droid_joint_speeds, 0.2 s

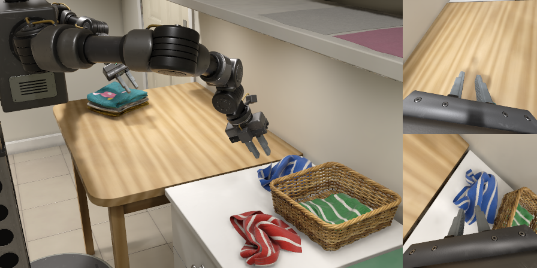R joints 99 53 -123 97 -45 -21 -98, 616 -435 94, 48 -9 -87, 63 -66 42, 24. L joints 69 68 -87 135 -38 -16 53, 425 214 132, 34 -61 -72, -94 -13 -33, 25. Torso joints 742. Camera -36 -1467 691, 37 83 -40, 91 -42 -2

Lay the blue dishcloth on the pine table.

[-0.04, -0.13, -0.03, -0.11, -0.02, 0.08, -0.21, 0.78, 0.00, 0.01, 0.00, 0.00, 0.00, 0.01, -0.01, 0.77, 0.000]
